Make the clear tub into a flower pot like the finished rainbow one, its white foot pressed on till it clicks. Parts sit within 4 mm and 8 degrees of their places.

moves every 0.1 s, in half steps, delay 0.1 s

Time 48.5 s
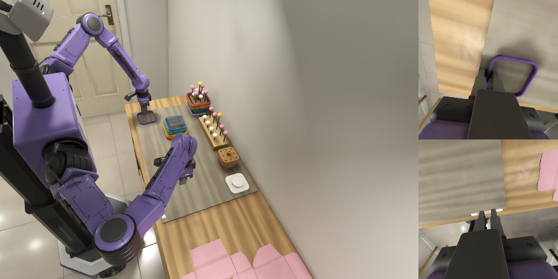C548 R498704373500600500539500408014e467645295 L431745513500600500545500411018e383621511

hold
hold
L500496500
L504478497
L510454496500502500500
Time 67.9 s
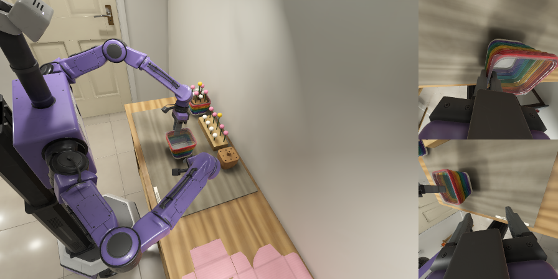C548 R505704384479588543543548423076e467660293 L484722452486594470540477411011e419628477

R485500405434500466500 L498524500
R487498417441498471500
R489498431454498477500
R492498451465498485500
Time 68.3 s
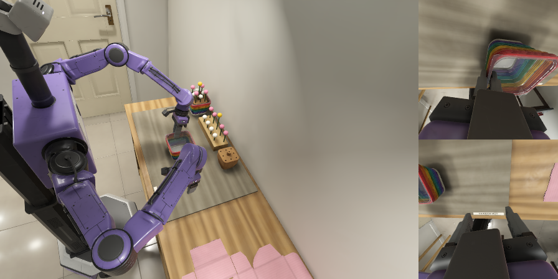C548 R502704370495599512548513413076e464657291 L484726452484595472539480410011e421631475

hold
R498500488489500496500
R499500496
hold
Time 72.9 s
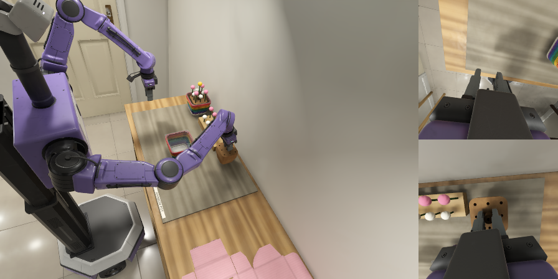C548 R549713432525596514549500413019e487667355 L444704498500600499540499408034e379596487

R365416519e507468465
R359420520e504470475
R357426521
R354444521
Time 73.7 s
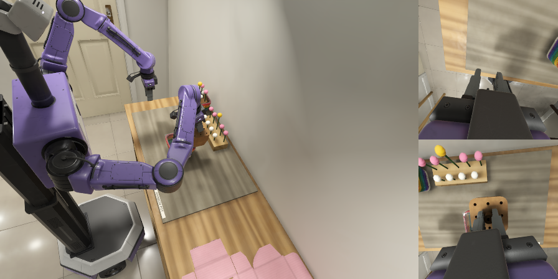C548 R513693438526596514549500413019e488658348 L444704498500600499540499408034e380596487

R405514513
R438510508
hold
hold
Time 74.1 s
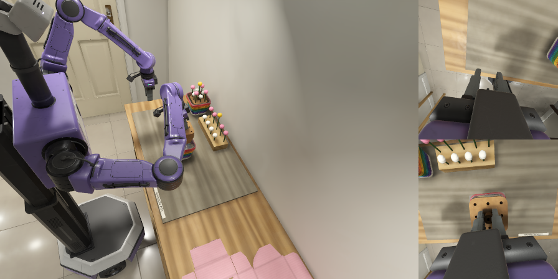C548 R495695440526596514549500413019e488657350 L444704498500600499540499408034e379596487

hold
hold
hold
R498520500500498500500
R498546500e499532496
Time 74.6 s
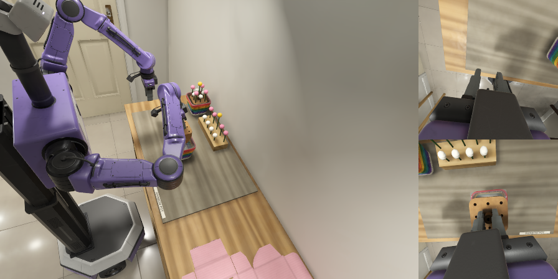C548 R492695440525596514549500413019e488656350 L444704498500600499540499408034e379596487

R498580500500496500500e497552496
R498600500e496562490
R498608500e494562491
R498604500e493556495
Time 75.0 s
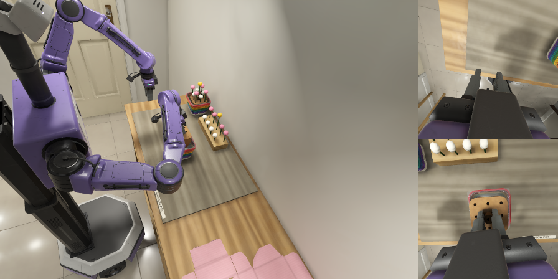C548 R492706441525596514550500414019e488662350 L444704498500600499540499408034e379596487

R498586500e493546495
R498566498e493536497
R498542498
R500522498
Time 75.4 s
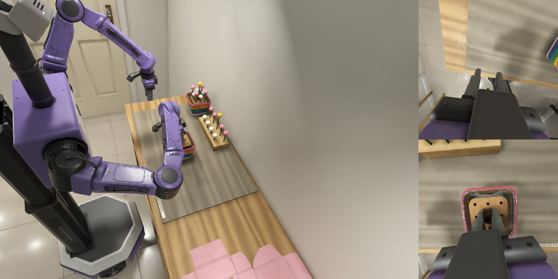C548 R492718441525596514551500414019e487670349 L444704498500600499540499408034e379596487

hold
hold
hold
R500500500500500500521 L500500500500500500503
hold
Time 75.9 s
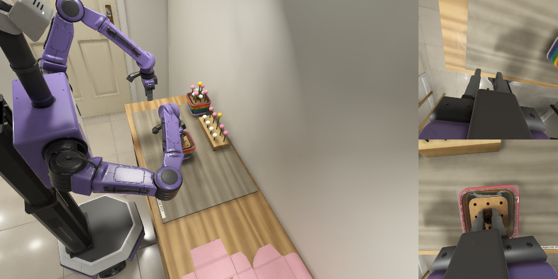C548 R492721441525596515551500414019e487671349 L444704498500600499540499408034e379596487

hold
hold
R500496500 L504500499502498500500
R500480500 L521498503505492495500
R501458494 L548494507508482489500
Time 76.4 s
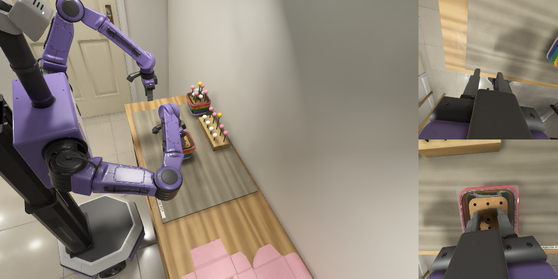C548 R492721441525596515551500414040e487671349 L444704498500600499540500408037e380596487

R505440467499500504500 L581488513515468479500
R508430436497500507500e507462444 L608484517520456473500
R513430405494500511500e505462414 L625482521524450470500
R516432382492500513500e498464399 L629480520523448468500
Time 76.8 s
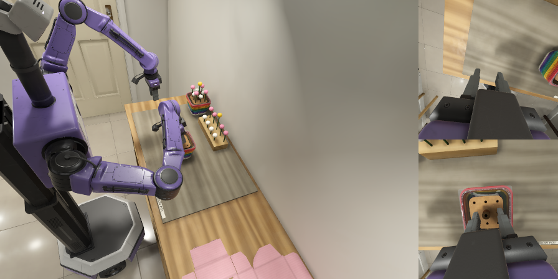C548 R492714438524596514551500414040e488667346 L453703500507600506551501414037e385596482

R517438368492500513500e490464386 L614482516520456473500
R518448361490500514500e481468381 L589486514517464477500
R517462355490500514500e470478377 L558492509510478484500
R517476352490500516500e462482374 Le521504478
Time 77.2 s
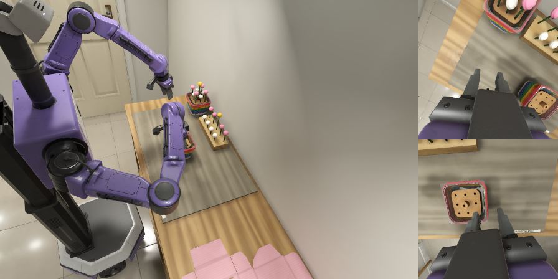C548 R495705420518598511551501414040e487662330 L470701502518597519571501429037e395598472

R519492349490500516500e452486376
R518502347490500516500e442492376 L504500499502498498500
R518506347490500516500
R519510349490500514500
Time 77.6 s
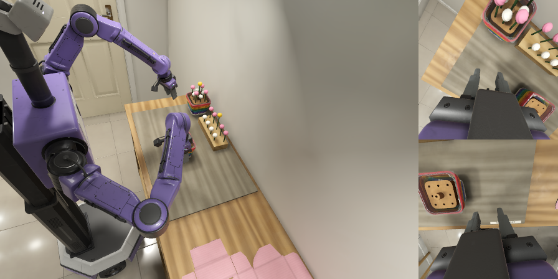C548 R497702398511599507551501414040e480660312 L474700503521595522574500433037e398599469

R517510355490500514500
R517510366490500514500
R513508389
R510506413493500509500
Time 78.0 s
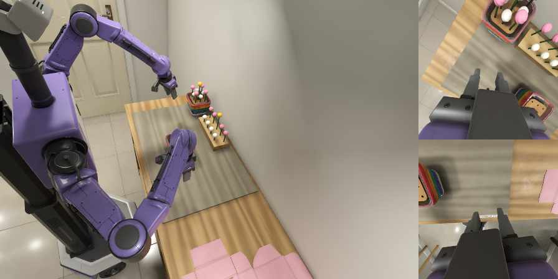C548 R500703377504600503551501414040e470658297 L474700503521595523574500433037e398599469

R507504444
hold
hold
hold
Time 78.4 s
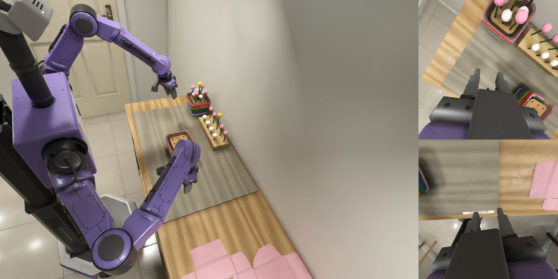C548 R501704366500600501551501414040e464656291 L474700503521595523574500433037e398599469

hold
hold
B500500496
B500500485
B500500469
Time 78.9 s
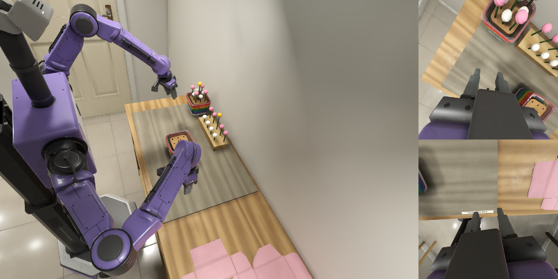C548 R501704365500600500551500414040e463656290 L474700503521595523574500433037e398599469

R500500498 L502498498 B500500451
R499500494 B500500438
L503498495 B500500429
B500500425
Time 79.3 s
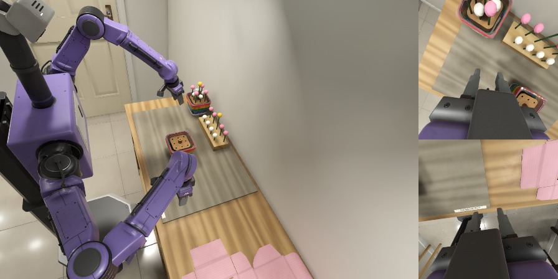C548 R498704350500600500540500408040e451656280 L487700490523595520566500425037e407599465

L500500498 B499500424
R498500500 B499500428
B499500436
B499500448
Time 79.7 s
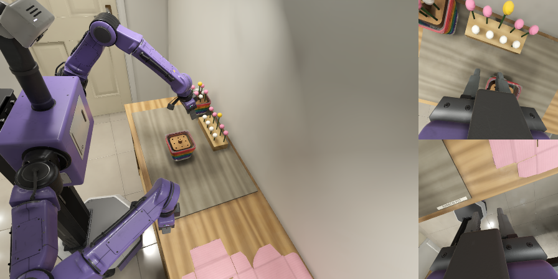C548 R486704325500600500521500402040e427656266 L505700464527595515549500413037e422599456

R500500502 L500500502 B499500464
L499500504 B499500482
R503498506 L499500506
hold
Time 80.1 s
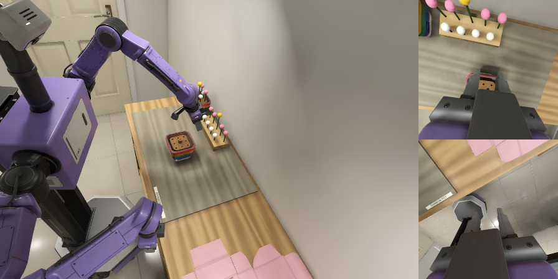C548 R478704312500600500509500400040e412656260 L512700448528595512539500408037e429599450

L499500504
hold
hold
L500500500
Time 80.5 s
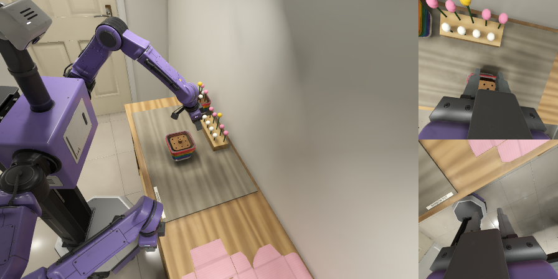C548 R478704313500600500510500400040e413656261 L512700449528595512539500408037e428598450

hold
R500500502
hold
hold
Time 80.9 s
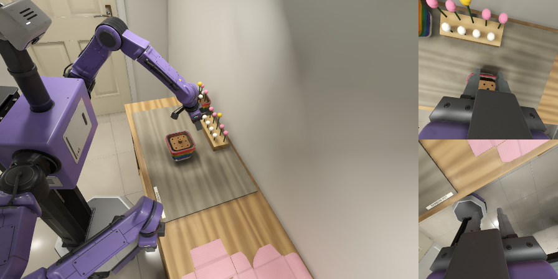C548 R478704313500600500510500400040e413656261 L511700449528595512539500408037e428598450

L513500516
L528504536
L550514561500498500500
L566530581
L575552591
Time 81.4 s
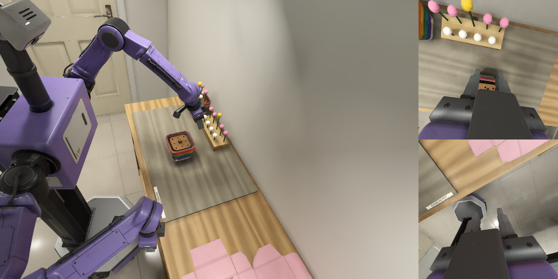C548 R478704312500600500510500400040e413656261 L513700451528595512539500408037e430600452

L576570593
L568584582502498500500
L553590568
L538594551
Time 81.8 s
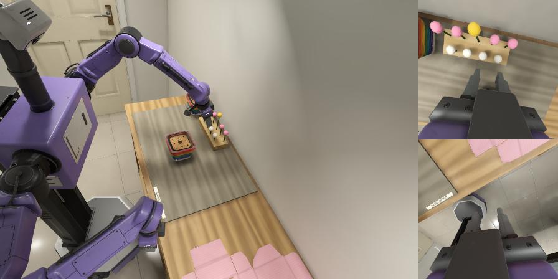C548 R479704313500600500510500400040e413656261 L526709465528595512540500408037e440610460

L525592532
L515584518500500498500
L507572509
L503550504
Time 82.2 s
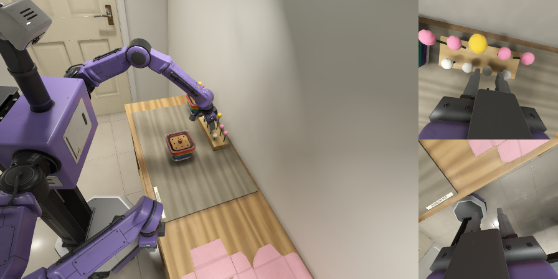C548 R479704313500600500510500400040e413656261 L531722472527595513541501409037e447622462

L500528502
hold
hold
hold
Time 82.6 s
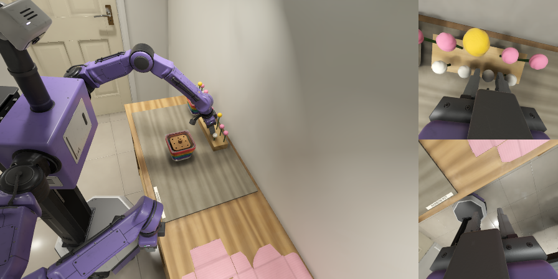C548 R479704313500600500510500400040e413656261 L531728472528595513541500409037e449625463

L500500500500500500485
hold
hold
hold
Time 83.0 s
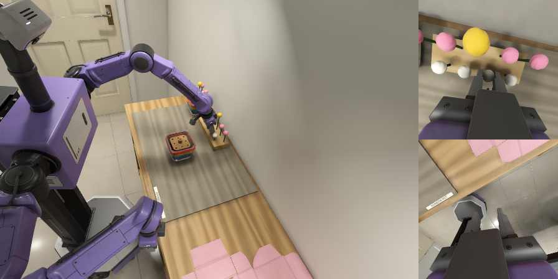C548 R478704313500600500510500400040e413656261 L531729472528595513541500409025e449626463

L500496500
L500480500
L500458500
L500428500
L498406498
L486390488
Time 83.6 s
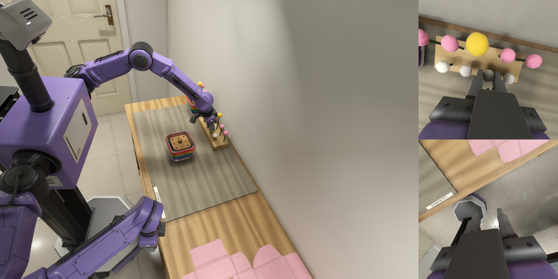C548 R479704313500600500510500400040e413656261 L531724472528595513541500409025e448623463

L470388474
L446400452e438414479
L425418433e432412466
L410434419e426414457
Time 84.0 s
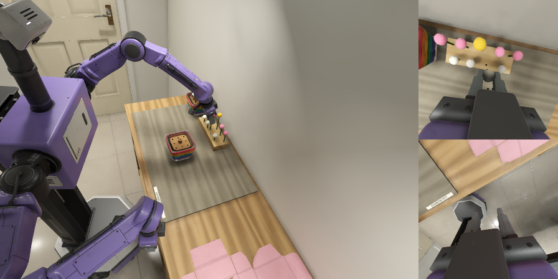C548 R479704313500600500510500400040e413656261 L529710470529595513541500409025e441612461

L401446414e423420449
L397458411e422430446
L397474411e424440443
L401494414e434456444
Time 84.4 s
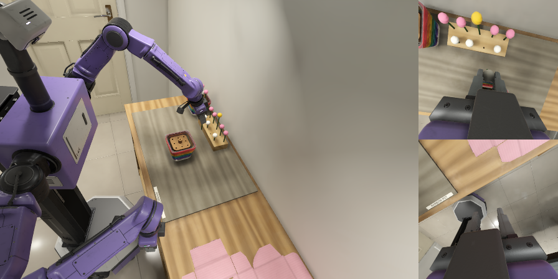C548 R478704313500600500510500400040e413656261 L517700459529595513541500409025e430600455

L411512423
L432528440
L453534459
L474530476
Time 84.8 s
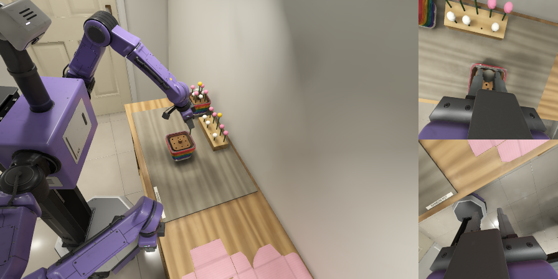C548 R478704313500600500510500400040e413656261 L502698447529595513541500409025e421594447

hold
hold
hold
L498500500
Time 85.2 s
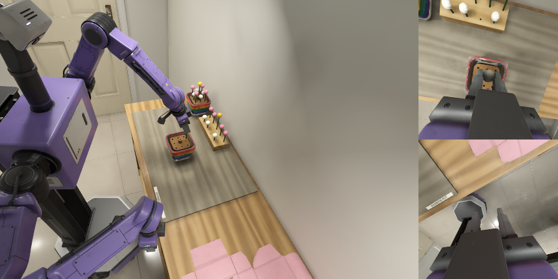C548 R479704313500600500510500400040e413656261 L498703443528595513541500409025e420594444

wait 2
L500508500
L500518500
L500528498
L500534500
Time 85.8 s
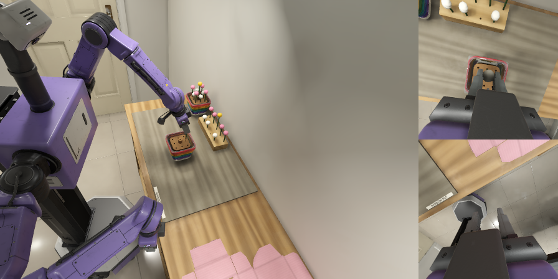C548 R478704313500600500510500400040e413656261 L498703443528595513541500409025e421594444

L500540500
L500546500
L500546500
L500540500
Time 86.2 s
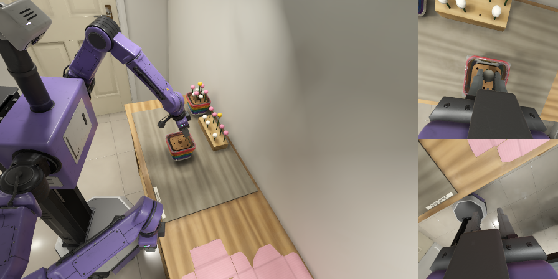C548 R478704313500600500510500400040e413656261 L498709443528595513541500409025e424596442

L500528500
hold
hold
hold
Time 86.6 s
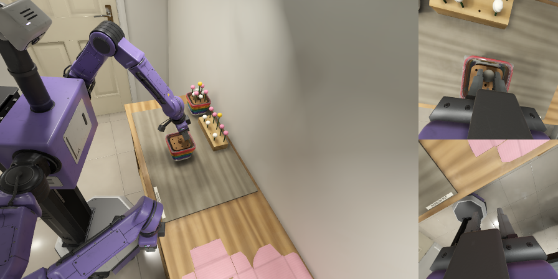C548 R479704313500600500510500400040e413656261 L498714443528595513541500409025e427599441

hold
L500500500500500500511
hold
hold
hold
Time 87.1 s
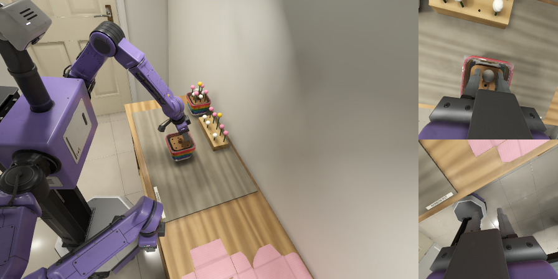C548 R478704313500600500510500400040e413656261 L498714443528595513541500409036e427599441

L498496500
L498480500
L498456500
L501426506
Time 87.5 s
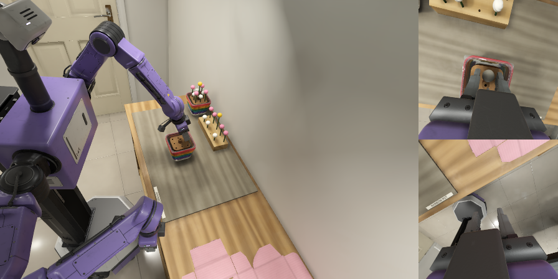C548 R479704313500600500510500400040e413656261 L498714443528595513541500409036e427599441

L507406519
L522410551
L540430585
L556458613
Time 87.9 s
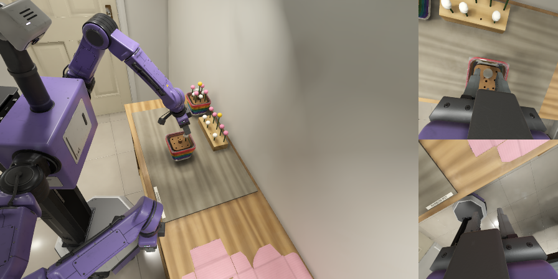C548 R478704312500600500510500400040e413656261 L498702445528595513541500409036e421594445

L565480629
L568492635e539530593
L566498637
L566498637
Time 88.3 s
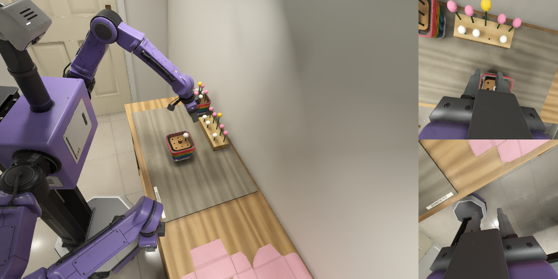C548 R479704313500600500510500400040e413656261 L507697461528595512541500409036e424595457

L566500637
L567502639
L566508637
L563526632
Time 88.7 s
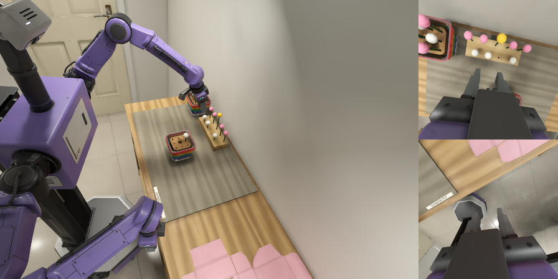C548 R478704313500600500510500400040e413656261 L518697481528595512541500409036e430602470

L560546620
L548568598
L536582575
L524590547
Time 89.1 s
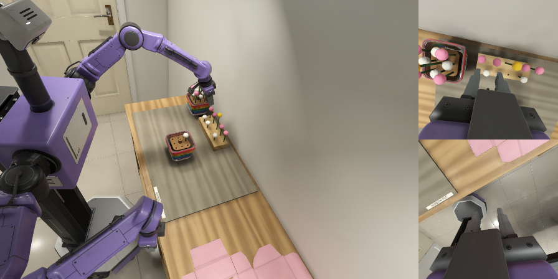C548 R478704313500600500510500400040e413656261 L526700498527595512541500409036e437614479

L514592526
L507584509
L502572502
L502548500
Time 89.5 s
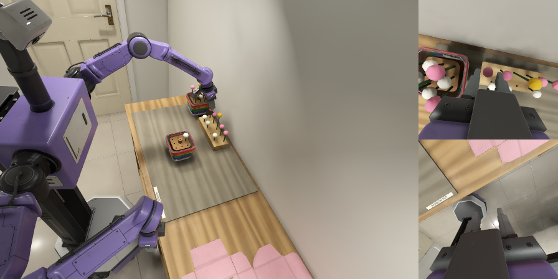C548 R478704313500600500510500400040e413656261 L530715506528595512541500409036e442624482

hold
hold
hold
hold
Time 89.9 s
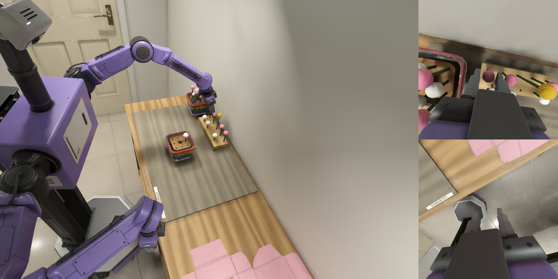C548 R479704313500600500510500400040e413656261 L530721506528595513541500409036e444627482

L500500498500500500486
hold
hold
L498500500
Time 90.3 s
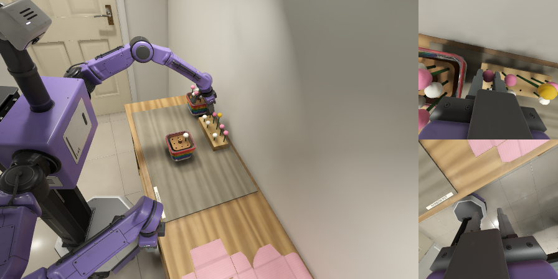C548 R478704313500600500510500400040e413656261 L530721506528595513541500409025e444627482

L498496500
L498478500
L500452500
L500416500
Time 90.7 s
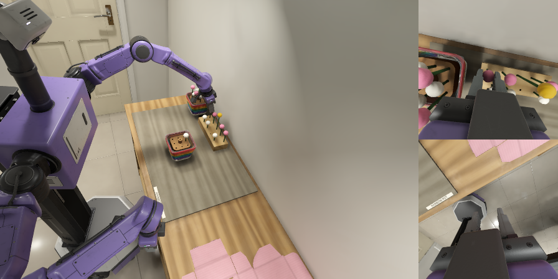C548 R479704313500600500510500400040e413656261 L530720506528595513541500409025e443627482

L497388496
L486372478e458428492
L473374456e449416484
L454396424
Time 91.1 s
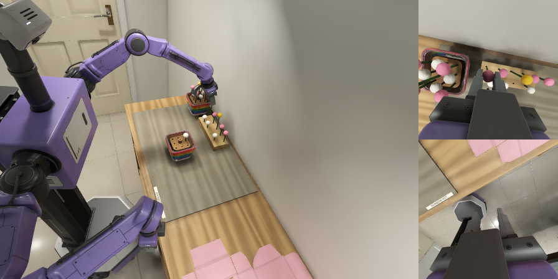C548 R479704313500600500510500400040e413656261 L529705504528595513541500409025e440619482

L437424399
L424454380
L416478370
L414492366
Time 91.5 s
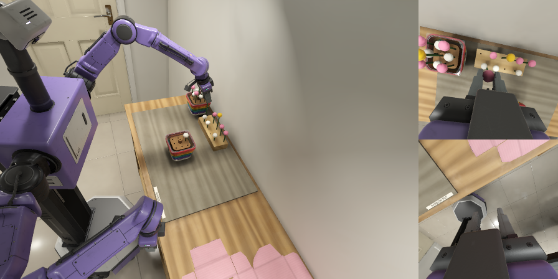C548 R478704313500600500510500400040e413656261 L521693490529595513541500409025e431605476

L414500364
L414502364
L414502364
L418502369
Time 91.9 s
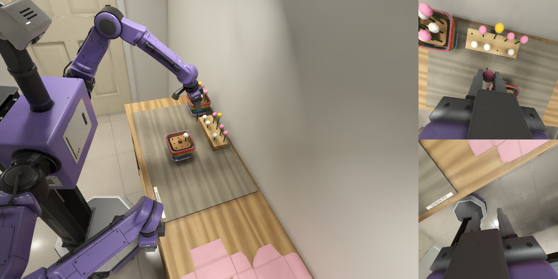C548 R478704313500600500510500400040e413656261 L508692471529595513541500409025e423595464

L424504378
L438510403e463482445
L454516430
L471516458
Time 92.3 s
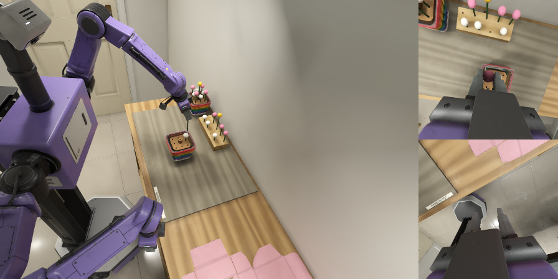C548 R478704312500600500510500400040e413656261 L497692453529595513541500409025e415590452

hold
hold
hold
hold
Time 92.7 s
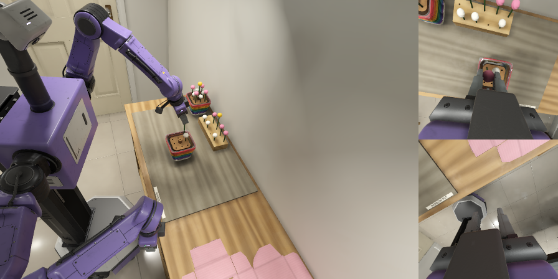C548 R479704313500600500510500400040e413656261 L495694450528595513541500409025e414590450

hold
L502512500
L502524500498500502500
L502534500
L500538500
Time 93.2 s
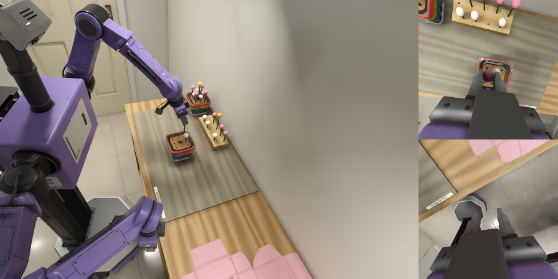C548 R478704313500600500510500400040e413656261 L495696450528595512541500409025e414590450

L500544500
L498548500
L500546500500500502500
L502540502499500504500
